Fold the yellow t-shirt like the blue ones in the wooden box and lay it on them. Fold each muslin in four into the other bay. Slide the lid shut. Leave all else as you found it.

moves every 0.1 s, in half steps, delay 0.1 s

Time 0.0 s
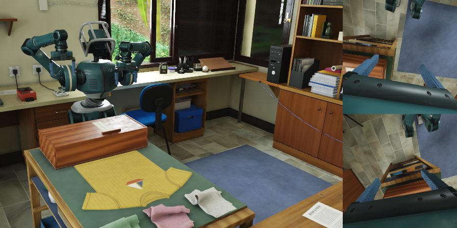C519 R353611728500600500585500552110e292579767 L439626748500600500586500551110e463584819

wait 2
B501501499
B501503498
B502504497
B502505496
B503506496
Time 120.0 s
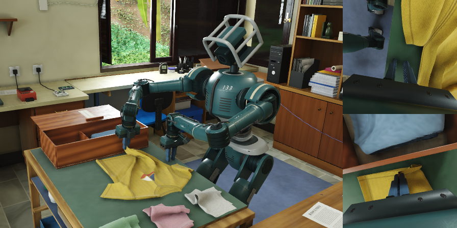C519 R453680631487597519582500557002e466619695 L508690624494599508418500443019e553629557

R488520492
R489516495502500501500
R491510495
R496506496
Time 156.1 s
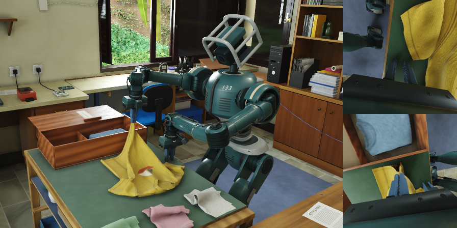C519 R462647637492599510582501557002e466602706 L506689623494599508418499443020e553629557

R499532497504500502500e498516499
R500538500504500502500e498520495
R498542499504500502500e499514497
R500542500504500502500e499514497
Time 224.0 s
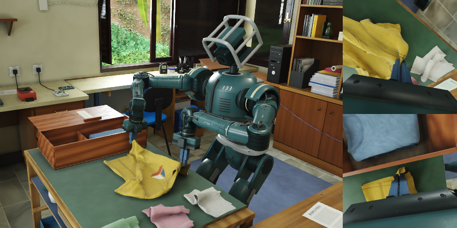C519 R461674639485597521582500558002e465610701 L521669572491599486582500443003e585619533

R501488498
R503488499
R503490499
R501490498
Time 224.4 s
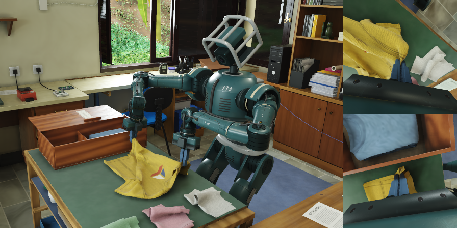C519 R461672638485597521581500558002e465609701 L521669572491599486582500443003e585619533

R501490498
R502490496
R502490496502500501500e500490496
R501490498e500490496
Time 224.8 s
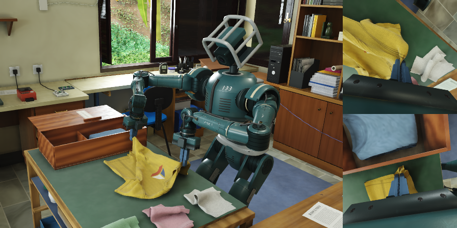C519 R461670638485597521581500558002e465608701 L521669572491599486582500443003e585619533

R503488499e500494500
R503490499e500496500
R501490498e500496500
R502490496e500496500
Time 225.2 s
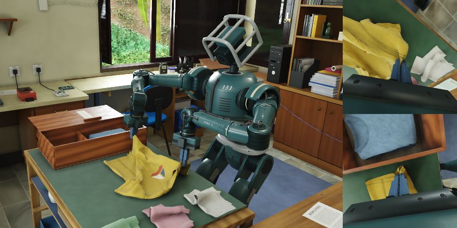C519 R462667637485596521581500558002e465606700 L521669571491599486582500443003e585618533

R502490496e500496500
R501488498e501492498
R501488498
R502490496
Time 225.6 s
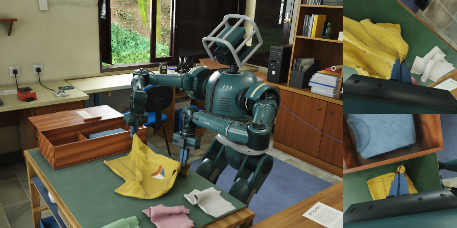C519 R462665637484596521582500558002e465605700 L521669572491599486582500443003e585619533

R502490496
R503490499
R503488499
R501488498
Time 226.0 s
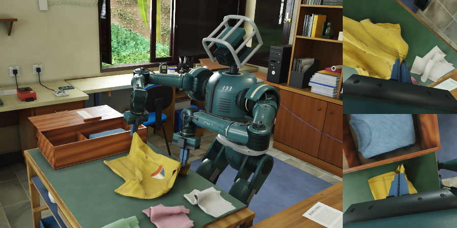C519 R462663636485596521581500558002e466604699 L521669571491599486582500443003e585619533

R501490498500502500500
R501490498
R501494498
hold
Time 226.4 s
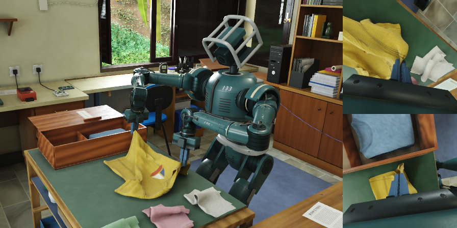C519 R462661636485596522582500557002e466603699 L521669571491599486582500443003e585619533

hold
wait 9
R505508498
R511518496
R515530496
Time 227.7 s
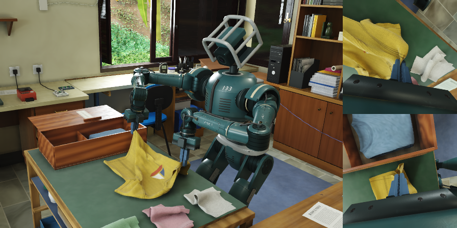C519 R463661636485596522582500557002e466604699 L521669572491599486582500443003e585619533

R519538498500498500500
R521546502
R524548505502500501500
R522550509
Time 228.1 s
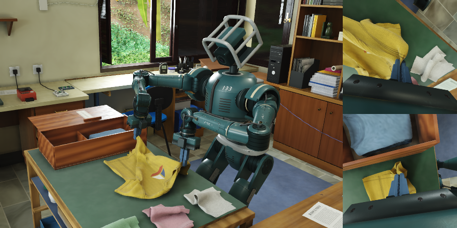C519 R467669636484596522582500558002e465607698 L521669572491599486582500443003e585619533

R521548511502500501500e500518500
R517544515e500514504
R516540517502500501500e501516503
R512532515e501514503
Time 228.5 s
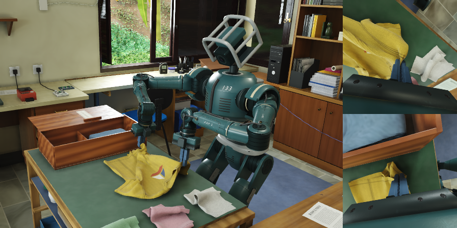C519 R472680639484596523582500558002e465613698 L521669572491599486582500443003e585619533

R508522511
R504510506
R501502503
hold
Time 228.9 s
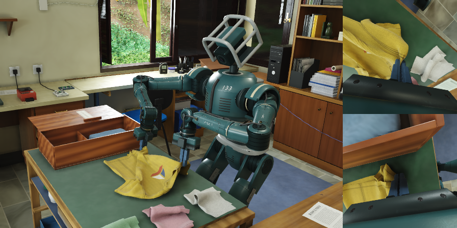C519 R473684641483596524582500558002e465614699 L521669572491599486582500443003e585619533

hold
R500496500
hold
hold
hold
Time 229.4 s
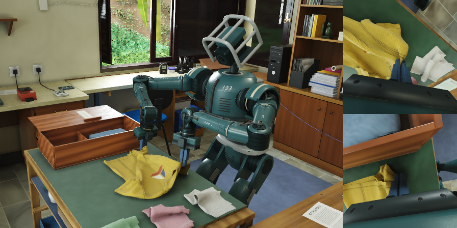C519 R473684641483596524582500558002e465614699 L521669571491599486582500443003e585619533

R500504500500500500528
hold
hold
hold
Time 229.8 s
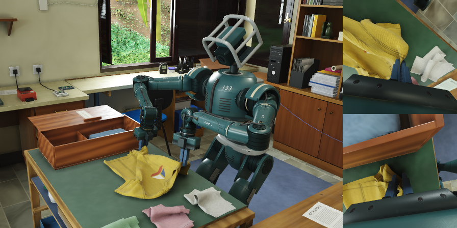C519 R473684641483596524582500558022e465614699 L521669571491599486582500443003e585619533

hold
hold
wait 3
R500490500 L501498498
R498478499502500501500 L504494497
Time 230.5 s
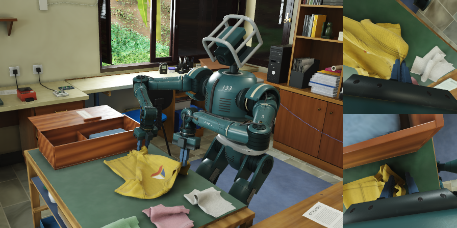C519 R473684641483596524582500558030e465614699 L521669572491599486582500443003e585619533

R496466498 L504490496499500502500
R493462496 L507488495
R486468497 L508486493
R478480495502500501500 L506484492
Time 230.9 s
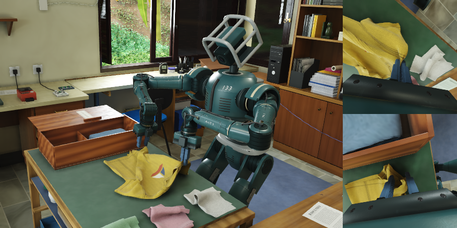C519 R472678640483596524582500558030e465611699 L522668571490598486582500443003e587618532

R466488492 L506484492
R459492488502498501500 L508484493
R460496491 L505488494
R468498493501500503500 L504490496
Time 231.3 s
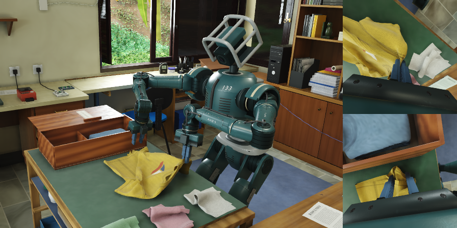C519 R464675638483595525581499558030e465610698 L523664569489598486582501443003e589616532

R482500495
hold
hold
hold
hold
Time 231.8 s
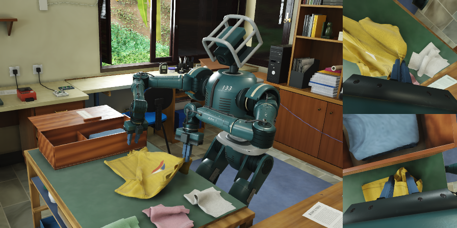C519 R461675638482595525581500558030e465610697 L523663569489598486582501443003e589616532

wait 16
R500504500500500500505
R499508502500500500513
R497514505
R496516507500500500508
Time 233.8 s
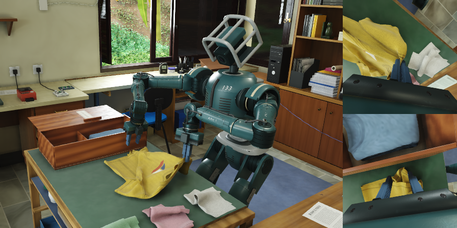C519 R461676638482595525581500558043e465610698 L523663569489598486582501443003e589616532

R497520510
R497522510500500500503
R495524509
R495524506
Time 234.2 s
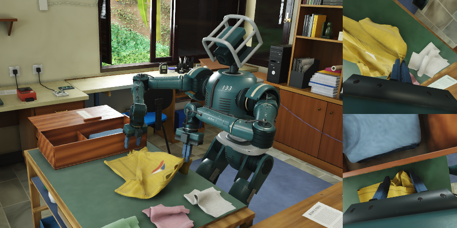C519 R460681640482595525581500558053e465613699 L523663569489598486582501443003e589616532

R495524506e500502504
R496524507
R497520505
R497520505
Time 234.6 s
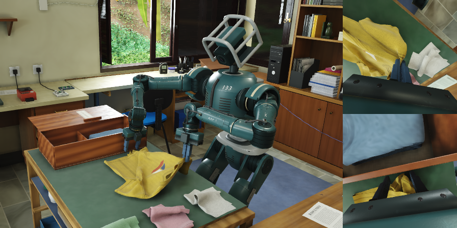C519 R459686642482595525581500558053e465614700 L523663569489598486582501443003e589616532

R496514503
R499510502
R499506502
hold
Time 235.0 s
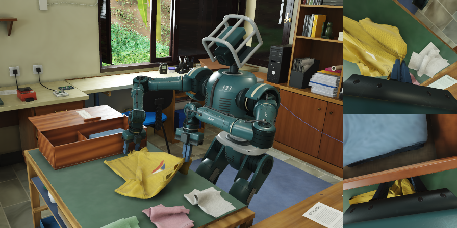C519 R459689642482595525581500558053e465615700 L523663569489598486582501443003e589616532

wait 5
R500502500
R500504500
R499506502
R499506502
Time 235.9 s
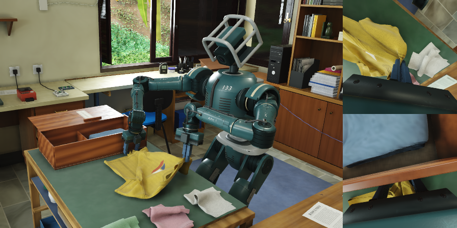C519 R458689642482595525581500558053e465615700 L523663569489598486582501443003e589616532

R499506502
hold
hold
hold
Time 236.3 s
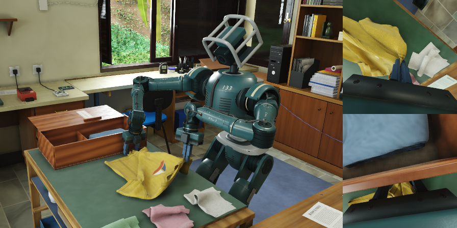C519 R458689642482595525581500558053e465615700 L523663569489598486582501443003e589616532

hold
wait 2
R499506502500500500490
R499504502
hold
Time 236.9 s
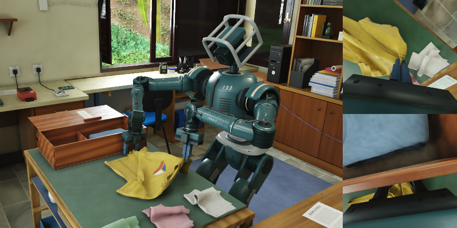C519 R459690643483595526581499558050e465615700 L523663569489598486582501443003e589616532

hold
R496504498499502502488
hold
R495504497
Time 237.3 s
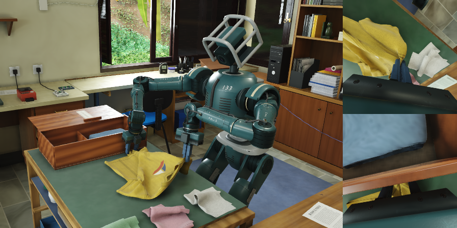C519 R459690643483595526582499557033e465616700 L523663569489598486582501443003e589616532

hold
R495504497498500504490
hold
R495504497498500504497
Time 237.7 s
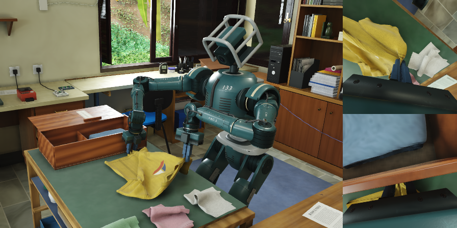C519 R459690643483595526582499557023e465616700 L523663569489598486582501443003e589616532

hold
R495504497499500502490
R495502497
R495502497499500502497
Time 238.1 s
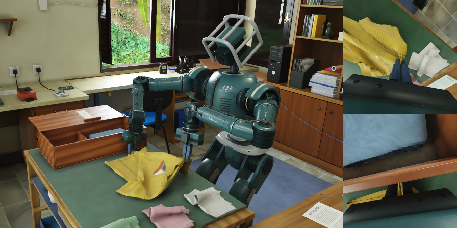C519 R459690643483595526582499557012e465616700 L523663569489598486582501443003e589616532

hold
R496504498498500504495
R498504499499500502495
hold
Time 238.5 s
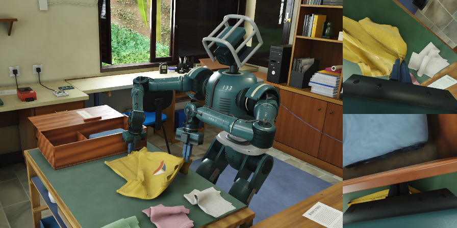C519 R458690642482595526582499557004e465616700 L523663569489598486582501443003e589616532

hold
hold
R497506501
hold
hold
R498504499
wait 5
R499506502
hold
R499504502
hold
hold
hold
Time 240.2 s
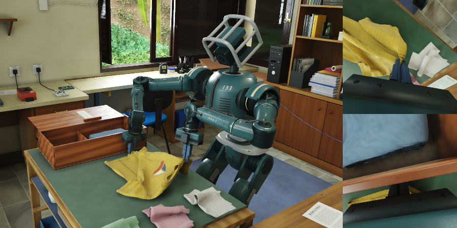C519 R458690642482595526582500558003e465616700 L523663569489598486582501443003e589616532

hold
R499506502
hold
hold
hold
R499504502
hold
hold
hold
R499506502
hold
hold
R499504502
hold
hold
hold
R499506502
hold
hold
hold
R499504502
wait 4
R499506502
hold
hold
hold
R499504502
hold
hold
hold
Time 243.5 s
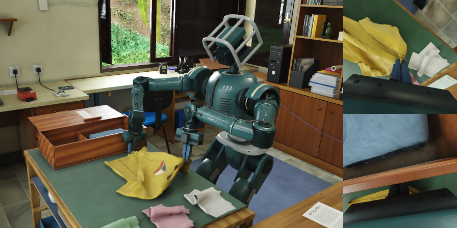C519 R458690642482595526582500557003e465616700 L523663569489598486582501443003e589616532

hold
R500500500
hold
hold
hold
R500500500500500500527
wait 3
